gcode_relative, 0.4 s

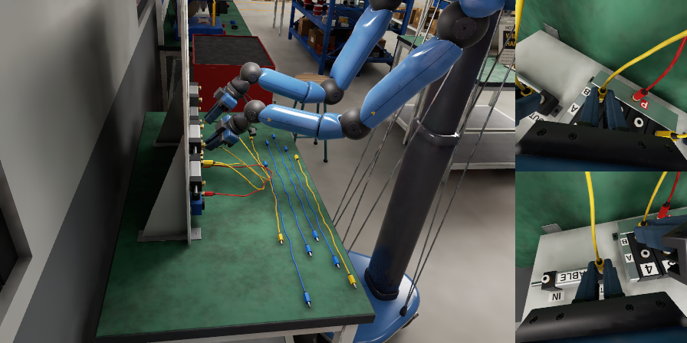R 664 -187 177, 64 0 -77, 0 100 0, 13. L 665 -99 118, 63 -32 -71, 0 91 -41, 13. Base. Camera 729 1107 783, -17 -83 -54, -99 15 7

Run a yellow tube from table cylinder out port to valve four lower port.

T1 G91 G1 X14.4 Y-0.8 Z0.1 A-0.1 B-0.1 C0.2 S0.3
T2 G91 G1 X14.2 Y-0.4 Z-0.9 A0.0 B0.0 C0.0 S0.3
M100 (base) -0.4 0.1 0.0
